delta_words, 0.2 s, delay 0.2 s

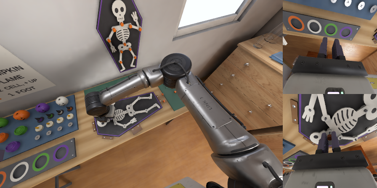R -179 515 149, 0 100 0, 100 0 -1, 13. L -519 398 -34, 0 100 0, 91 0 41, 18. Camera 577, 0 87 49, 100 0 0

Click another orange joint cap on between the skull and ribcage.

R left 1 down 3 tipaway 0 close 13 L right 0
